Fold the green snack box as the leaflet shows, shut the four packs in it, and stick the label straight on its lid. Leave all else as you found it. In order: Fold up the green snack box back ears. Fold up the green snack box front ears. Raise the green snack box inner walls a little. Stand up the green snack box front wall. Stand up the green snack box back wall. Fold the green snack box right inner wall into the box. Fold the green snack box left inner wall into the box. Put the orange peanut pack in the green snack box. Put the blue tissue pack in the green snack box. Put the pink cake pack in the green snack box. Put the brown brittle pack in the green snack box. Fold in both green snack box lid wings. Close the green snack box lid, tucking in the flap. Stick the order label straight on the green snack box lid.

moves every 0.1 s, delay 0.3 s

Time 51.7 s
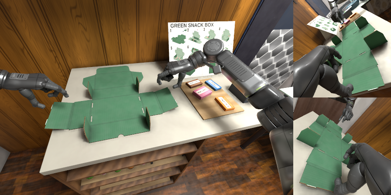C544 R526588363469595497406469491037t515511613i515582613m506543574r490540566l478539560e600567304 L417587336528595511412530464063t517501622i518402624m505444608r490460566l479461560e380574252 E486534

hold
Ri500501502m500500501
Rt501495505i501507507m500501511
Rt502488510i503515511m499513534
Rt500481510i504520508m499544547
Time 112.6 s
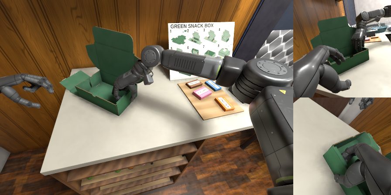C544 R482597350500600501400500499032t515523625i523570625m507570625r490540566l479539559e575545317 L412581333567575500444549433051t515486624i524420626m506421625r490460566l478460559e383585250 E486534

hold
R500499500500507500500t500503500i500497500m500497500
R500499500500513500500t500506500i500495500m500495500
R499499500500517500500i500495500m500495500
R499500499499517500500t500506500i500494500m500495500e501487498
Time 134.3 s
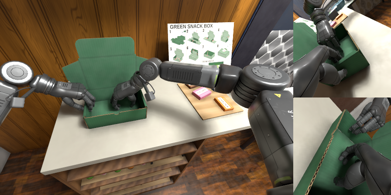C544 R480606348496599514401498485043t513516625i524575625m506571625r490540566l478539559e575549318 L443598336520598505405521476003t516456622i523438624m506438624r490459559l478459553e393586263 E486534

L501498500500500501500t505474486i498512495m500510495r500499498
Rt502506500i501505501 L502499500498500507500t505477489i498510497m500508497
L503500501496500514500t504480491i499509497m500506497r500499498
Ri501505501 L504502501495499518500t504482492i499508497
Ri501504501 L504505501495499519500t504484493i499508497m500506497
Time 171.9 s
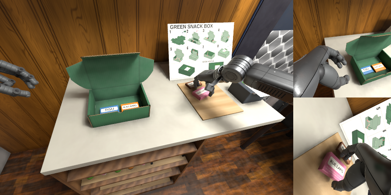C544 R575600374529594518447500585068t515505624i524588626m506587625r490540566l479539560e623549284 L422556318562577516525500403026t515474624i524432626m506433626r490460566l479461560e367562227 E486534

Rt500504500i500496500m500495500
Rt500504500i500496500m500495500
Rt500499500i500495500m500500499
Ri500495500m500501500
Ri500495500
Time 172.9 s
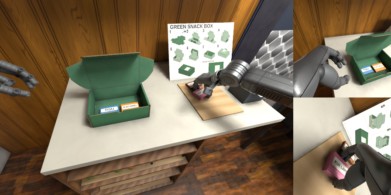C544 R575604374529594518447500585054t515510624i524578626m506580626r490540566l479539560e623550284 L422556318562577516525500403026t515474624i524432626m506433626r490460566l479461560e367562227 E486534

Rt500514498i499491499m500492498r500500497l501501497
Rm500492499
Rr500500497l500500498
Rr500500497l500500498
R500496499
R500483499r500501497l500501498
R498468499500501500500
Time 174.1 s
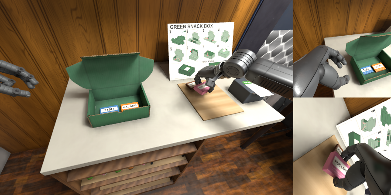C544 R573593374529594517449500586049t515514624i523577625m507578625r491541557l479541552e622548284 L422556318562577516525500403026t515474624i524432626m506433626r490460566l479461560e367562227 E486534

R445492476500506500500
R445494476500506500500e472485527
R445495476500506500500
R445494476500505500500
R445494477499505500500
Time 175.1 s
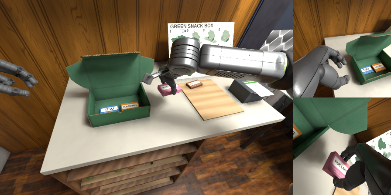C544 R527582354532594512464500593049t515514624i523577625m507578625r490542556l478542551e598536306 L422556318562577516525500403026t515474624i524432626m506433626r490460566l479461560e367562227 E486534

R442501495500504500500
R446507496500503501500
R454515497500503501500
R471526498e467512505
R486534498e481515504
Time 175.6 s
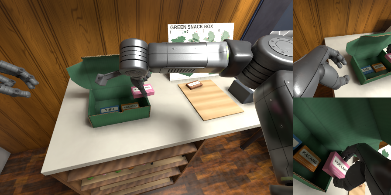C544 R497582350533594509472501596049t515514624i523577625m507578625r490542556l478542551e570532316 L422557318562577516525500403026t515474624i524432626m506433626r490460566l479461560e367562227 E486534

R498533499t502515498m499493498r500501500
R501526499
R502519499
R501515499
R501509499
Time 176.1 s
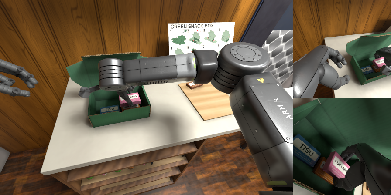C544 R486595349533594508474501596049t515514624i523577625m506578625r490542556l478542551e556537318 L423556318562576516525500403026t515474624i524432626m506433626r490460566l479461560e368562227 E486534

Rt500515498i500492499
hold
hold
hold
hold
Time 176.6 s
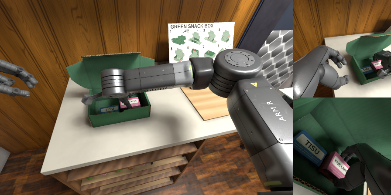C544 R486601349533594509474500596049t516514624i524577625m506577625r490543556l478542551e556541319 L423556318562576516525500403026t515474624i524432626m506433626r490460566l479461560e368562227 E486534

R502499500
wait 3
Rt500511499i500494499m500495499
Rt500504500i500498500m500498500
Rt500499500i500501500m500501500
Rt500499500i500502500m500501500
Rt500499500i500502500m500502500
Rt500498500i500502500m500502500
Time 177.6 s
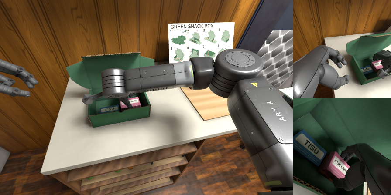C544 R486601349533594509474500596051t515512624i524578625m506578625r490543556l478542551e556541319 L423556318562576516525500403026t515474624i524432626m506433626r490460566l479461560e368562227 E486534

Rt500495500i500506500m500506500r500499501l500499501
Rt500494500i500507500m500507500r500499504
Rt500497500i500505500m500505500l500498505
Rr500499507
R501496499
R501484499r500499505l501499503
R502469499r500500502l501499503
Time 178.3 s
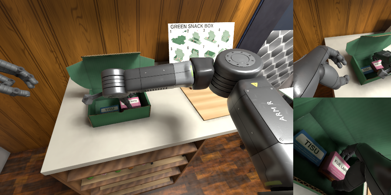C544 R486601349533594509473500596066t515506624i524586625m506586625r490541560l478540554e556541319 L423556318562576516525500403026t515474624i524432626m506433626r490460566l479461560e368562227 E486534

R505457500r500500502e504478496
R510454500500500501500e511476495
R526463501499499502500l500501501e529481494
R543476501499498504500e549493493
R557489503498497506500e564501489
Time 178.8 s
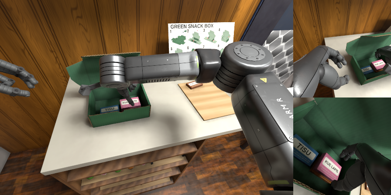C544 R487589349533594509473500596065t515507624i524586625m506586625r490541566l479538558e557537318 L423556318562576516525500403026t515474624i524432626m506433626r490460566l479461560e368562227 E486534

R561495503498497506500
R561499506497497506500
R558500509498497506500
R557501517498497506500
R555501523498497506500e548513473
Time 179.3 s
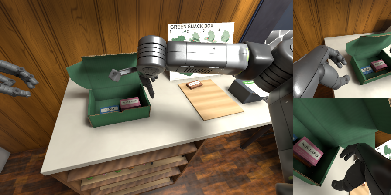C544 R508581351525596508470500595065t515507624i524586625m506586625r490541566l479539559e580533314 L423556318562577516525500403026t515474624i524432626m506433626r490460566l479461560e367562227 E486534

R553502530498497505500e539511475
R550503534498497505500e528510480
R547503537498497505500e521510484
R545502538498497506500
R546503537498497505500
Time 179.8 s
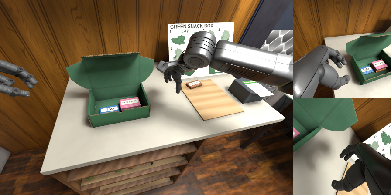C544 R534582361516599505465501594065t515507624i524586625m506586625r490541566l479539559e605539302 L422556318562577516525500403026t515474624i524432626m506433626r490460566l479461560e367562227 E486534

R546503538499497505500
R546504538499497505500
R544505537499498505500
R542511535499498505500
R535518529499498504500
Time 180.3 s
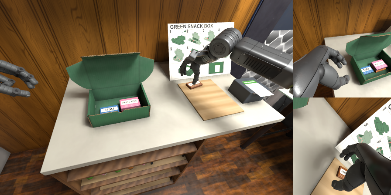C544 R555584379507600502460501592065t515507624i524586625m506586625r490541566l479539559e612544296 L422556318562577516525500403026t515474624i524432626m506433626r490460566l479461560e367562227 E486534

R523526518e494509507
R510528508e497508503
R502519501
hold
R500500498
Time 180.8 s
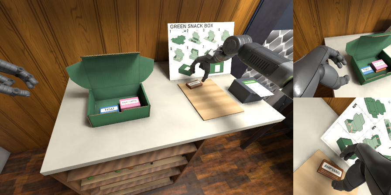C544 R571593393500600499457501590065t515507624i524586625m506586625r490541566l479539559e610549299 L422556318562577516525500403026t515474624i524432626m506433626r490460566l479461560e367562226 E486534

hold
hold
hold
hold
R499498499
hold
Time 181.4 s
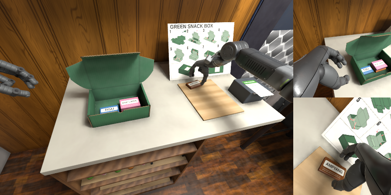C544 R572597393500600500457500590065t515507624i524586625m506586625r490541566l479539559e610550299 L422556318562577516525500403026t515474624i524432626m506433626r490460566l479461560e367562227 E486534

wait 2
R498506498500499500500t500504500i500497500m500497500
R497513497500498500500t500506500i500495500m500495500
R498519498i500495500
R500518499t500505500i500495500m500495500
R500511499t500504500i500495500m500495500
Rt500504500i500495500m500495500
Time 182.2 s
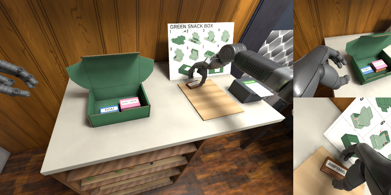C544 R571599393500600500456500590060t515509624i524584625m506584625r490541566l479539559e610551299 L422556318562577516525500403026t515474624i524432626m506433626r490460566l479461560e367562227 E486534

R500499499t500504500i500495500m500495500
Rt500504500i500495500m500495500
Rt500504500i500495500m500495500
Rt499499500i500498500m500498500
Rt500505499r500500499
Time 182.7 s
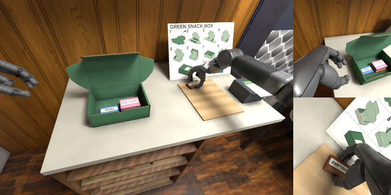C544 R571604393500600500456500590045t516516624i524576625m506576625r490541566l479539559e610553299 L422556318562577516525500403026t515474624i524432626m506433626r490460566l479461560e367562227 E486534

Rt500511498i499496499m500497498r500500497l500500498
Rt501516498i499494499m500494498l501500497
R500490499t501514498r500500497
R500475499501500501500t501514498i499492499m500492499r500500497l501501498
R496459495r500500497l501500498
R488452488m500492498r500500497l500500498e504482496
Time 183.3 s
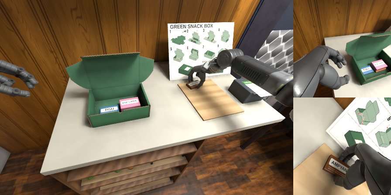C544 R571604393500600500456500590041t515518624i524574625m506574625r490541564l479539558e610553299 L422556318562577516525500403026t515474624i524432626m506433626r490460566l479461560e367562227 E486534

R476458478500502500500r500500497l500500498
R465472468500503500500
R457485461500504500500m500493498r500501497l500501498
R454492459499504500500
R453494459499504500500
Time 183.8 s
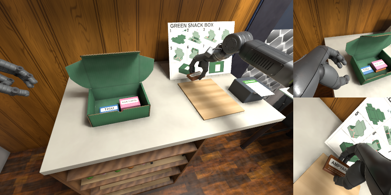C544 R567588389500600501456499590040t515518624i524573626m506573625r490540560l479540554e611547297 L422556317562577516525500403026t515474624i524432626m506433626r490460566l479461560e367562227 E486534

R453494459499503500500r499501499l500501499e496492503
R453494459500503500500e492490506
R453494459500504500500e489490509
R451495461500504501500r500501499l500500499e483491514
R449496465499503501500
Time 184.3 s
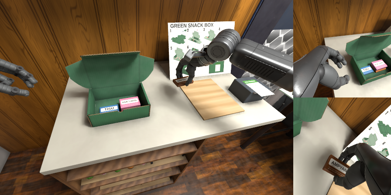C544 R543583368500600501463500593040t515518624i524573626m506573625r490542557l478541552e613544295 L423556317562577516525500403026t515474624i524432626m506433626r490460566l479461560e367562227 E486534

R446495471499503501500
R443496477
R441497482500502500500e452489528
R440499486500502500500e448488526
R440499489500502500500e445488523
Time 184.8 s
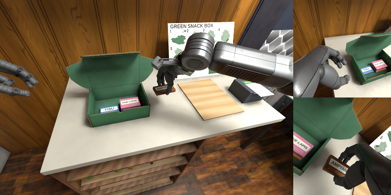C544 R519581352499600500468499595040t515518624i524573626m506573625r490543556l478541551e604540302 L422556318562577516525500403026t515474624i524432626m506433626r490460566l479461560e367562227 E486534

R440499490
R440498490500501500500
R440498490500502501500
R443502491e440498508
R447510491500502501500e445500504
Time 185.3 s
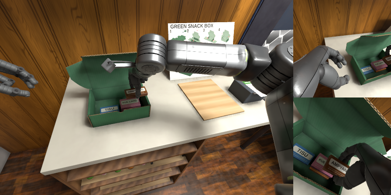C544 R490581346500600500471500596040t515518624i524573626m506573625r490543556l478541551e580535314 L423556318562577516525500403026t515474624i524432626m506433626r490460566l479461560e367562227 E486534

R460521493
R477533496
R493537499501500500500
R500533500
R501525499
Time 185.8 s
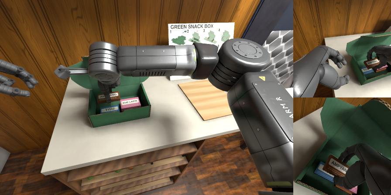C544 R467585343500600500473500596040t515518624i524573626m506573625r490543556l478541551e554535318 L423556318562576516525500403026t515474624i524432626m506433626r490460566l479461560e368562227 E486534

R501519499
R501511499
R502505499t502514498
hold
hold
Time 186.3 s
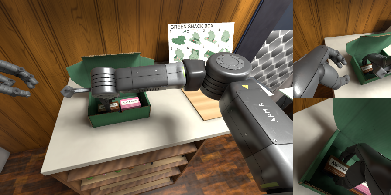C544 R464601343500600500473499596040t515518624i524573626m506573625r490543556l478541551e551543319 L423556318562576516525500403026t515474624i524432626m506433626r490460566l479461560e368562227 E486534

hold
hold
hold
R501499500
R502499500
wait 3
Rt500511498i500495499m499495499 Lt500503500i500498500m500497500
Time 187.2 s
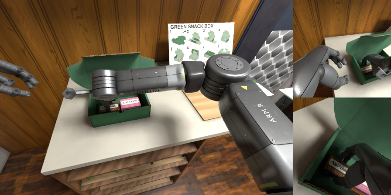C544 R464602343500600501473499596040t516518624i524573626m506573625r490543556l478541551e551544319 L423556318562576516525500403026t515474624i524432626m506433626r490460566l479461560e368562227 E486534

Rt500504500i500498500m500498500 Lt500508500i500492500m500492500
Rt500499500i500501500m500501500 Lt500510500i500491500m500490500
Rt500499500i500501500
Rt500498500i500502500m500502500
Rt500498500i500502500m500502500
Rt500495500i500506500m500506500r500499501l500499501
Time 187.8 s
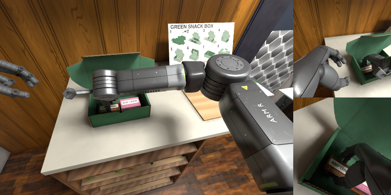C544 R465602343500600501473499596042t516517625i524574626m506574626r490543556l478541551e551544319 L423556318562576516525500403035t515478624i524428626m506428626r490460566l479461560e368562227 E486534

Ri500506500m500506500r500497503
Rt499498500r500498506l501498505
Rl501499504
R501496499
R501483499r500500502l500500502e500488499
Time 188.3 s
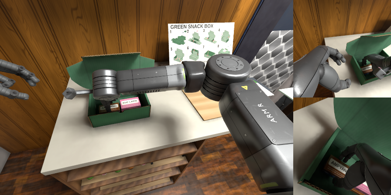C544 R465602343500600501473499596051t516513625i524578626m506578626r490542557l478541551e551544319 L423556318562576516525500403046t515484624i524423626m506422626r490460566l479461560e368562227 E486534

R501467499r500500502
R503453500r500500502l500500502
R508449501500500501500r500500502
R523455504499500505500r500500502l501500502
R540465508497500509500r500500502e550491496
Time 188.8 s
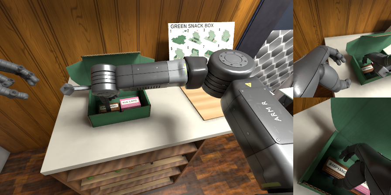C544 R465598343500600501473499596055t515512625i524581626m506581626r490540563l478539556e551540319 L423556318562576516525500403046t515484624i524423626m506422626r490460566l479461560e368562227 E486534

R555476511496500512500e567501493
R562482512496501513500l500500501e573509488 L503499502
R564488512496501514500e574515482 L503498514501499499500
R563488512496500514500e571516476 L504498529501498498500
R562488513496500514500e565516471 L506498544501498497500
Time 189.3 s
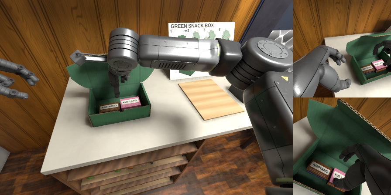C544 R474578345492600498473499596055t515512625i524581626m506581626r490540566l479539559e569534317 L423556317563576516525500403046t515484624i524423626m506422626r490460566l479461560e368562227 E486534

R562486515496500514500e558516468 L508497552501497497500
R556480521495501516500e548514469 L509497555501497497500
R548473529495502518500 L509496553502497497500
R532466537495502519500 L507497546502497497500
R519462542495502520500 L504498536
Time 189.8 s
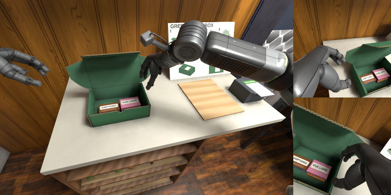C544 R503572351470595492474499597055t515512625i524581626m506581626r490540566l478539559e601541305 L424556330564574518527500404046t515484624i524423626m506422626r490460566l479461560e372564240 E486534

R506462544495503520500 L502498521501498498500
R499466542496503519500 L500498508
R488487526498502512500
R482505509499501506500
R484512498
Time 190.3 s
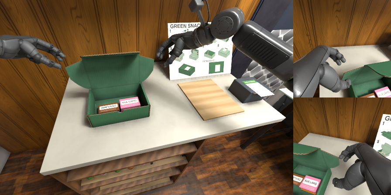C544 R519556369440578486477500597055t515512625i524581626m506581626r490540566l478539559e607545300 L427555353567571521530500405046t515484624i524423626m506422626r490460566l479461560e380564256 E486534

hold
hold
hold
hold
hold
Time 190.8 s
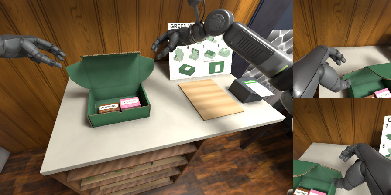C544 R513555375431571485479500598055t515512625i524581626m506581626r490540566l478539559e603547304 L427555353567570522531500405046t515484624i524423626m506422626r490460566l479461560e380564256 E486534

R499499499
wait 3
R496503498t500503500i500497500m500497500 L504503500t500496500i500504500m500503500
R492507497t500505500i500495500m500495500e498499501 L508507501t500494500i500506500m500505500
R489511497m500495500 L511510502m500505500
R489510497t500505500i500494500m500494500 L511510503500501501500t500495500i500506500m500505500
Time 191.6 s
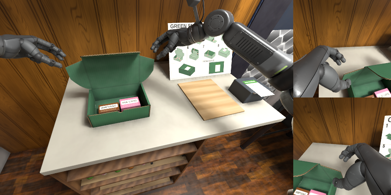C544 R513555375431571485479500598055t515512625i524581626m506581626r490540566l478539559e603547304 L427555353567570522531500405046t515484624i524423626m506422626r490460566l479461560e380564256 E486534

R489510497t500504500i500494500m500494500 L511511502t500496500i500506500m500505500
R490510497t500504500i500494500m500494500 L511511502t500496500i500506500m500506500
R490510497t500504500i500493500m500494500 L510510502t500496500i499506500m500506500
R490509497t500505500i500494500m500494500 L509509502t500496500i499506500m500506500
R493505497501501500500t500505500i500493500m500494500 L506505501t500496500i500506500m500506500
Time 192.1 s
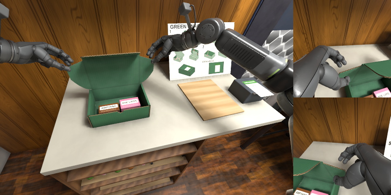C544 R508560375431571485479500598039t515519625i524573626m506573626r490540566l478539559e602548305 L432560355567571522530500405030t515476624i524433626m506430626r490460566l479461560e381567257 E486534

Rt500505500i500493500m500494500 L503502500t500496500i500506500m500506500
Rt500505500i500493500m500494500 Lt500495500i500506500m500506500
R501499499t500506500i500493500m500494500 Lt500495500i500507500m500506500
Rt500506500i500493500m500494500 Lt500495500i500507500m500506500
Rt500506500i500493500m500494500 L500499499t500495500m500506499
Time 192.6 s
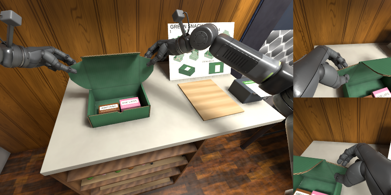C544 R504563374431571486480500598023t515525625i524563626m506564626r490540566l478539559e601549306 L435563356567571522530500405015t515471624i524441626m506440626r490460566l479461560e382569258 E486534

Rt500506499i500493499m500494499 Lt500495500m500505500
Rt500506499m500494499 Lt500495500i500502499
Rt500505500m500495500 Lt500497499i499504498m500501499
Rm500497500 Lt501491496i498507497m500504497r500500498l500500498
Rt500502499i499498499m500499499 Lt501485494i497510497m499507496r500500497l501500497
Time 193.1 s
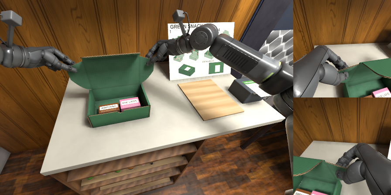C544 R505564374431571486480500598004t515534624i524552626m506554625r490540566l478539559e601549306 L435564356567571522531500405001t515464625i524448626m506448626r490460566l479461560e382569258 E486534

R500499498500501500500t501509496i498495498m500496497r500500498l500500498 L500499499500499500500t502483494m499507496
R500499496500508500500t501515494i497492497m499493496r500500497l501500497 L501499496500492500500r500500497l501499497
R501499494500515500500t501515494m499493496 L502499494500485500500r500500497
R501499491500520500500t501515495i498492497m499492496r500500497l501501497 L503499491500480500500l500500498
R501499491500519501500r500500497 L504499492500480500500t502484494m500507496r500500497l500500498e498497499
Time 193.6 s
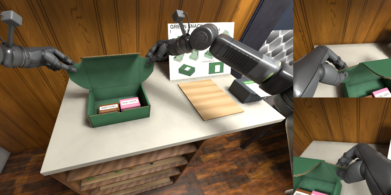C544 R505564374431571487481500598000t516537624i524551625m506552625r490540565l478539558e601549306 L435564356567571522531500405000t515463624i523450625m506449625r490460563l479461557e382569258 E486534

R500499494500513501500l500500498e501494499 L503499495500487500500
Rr500500497l500500498 Lm499509496r500499497l500499498
hold
Rt503515495i499494498r500501497l500501498
Lt504484494m499509495r499499498l500499498
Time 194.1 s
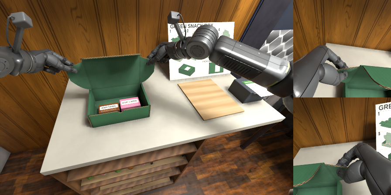C544 R505563372429570505507499600000t514538624i523549625m506552625r490540561l479540555e604546303 L436563354558571539555500417000t514462624i523451625m507447625r491460559l479460554e381568257 E486534

R499499497500504500500 L502499497500496499500
R499499494500512500500m500491495r500501498l500501498 L503499495501488499500
R498500491500518501500 L505500493501482499500r500498499
R497500489500521502500 L506500492501479499500
R496500489501521503500m498489494r499501499 L507500492502479498500
R495500488502520504500 L508500492504479498500m500511494
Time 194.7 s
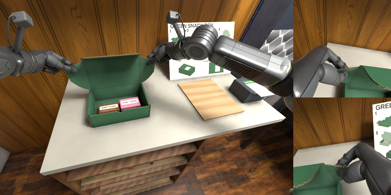C544 R505563372430570510513500599000t514538624i524549625m506553625r490541558l478541552e604545303 L436563353557571543560500420000t514462624i523451625m505447625r490458556l478459551e381568257 E486534

R494500487503520505500e487500509 L510501491506480497500
R494501485505519507500t505513495r500501500e486500509 L512501490507481497500
R492502483507518508500 L515502489509482496500
R489503482508517509500 L517503489511483497500
R487504481509516509500 L519504490513484497500t505486495i498510496e520511516
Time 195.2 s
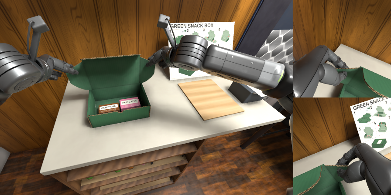C544 R505564368434566535546499589000t514539623i524549625m507554626r490542556l478542551e600545306 L437563350540567563584501445000t513461624i523451625m506446626r490457556l478459551e385569262 E486534

R486505481510515509500i497491496m499491496 L521505490514484497500e522511517
R485506480512513510500 L522506490516487497500t503485494i497512495m500507497
R484508480514511510500t501515495m500495498e468526514 L524508490518490498500t501484494i496511495m500505498
R486511480516506510500e475535509 L522511489519494500500
R490514479517502508500e486540503 L518514486518498501500e511528495
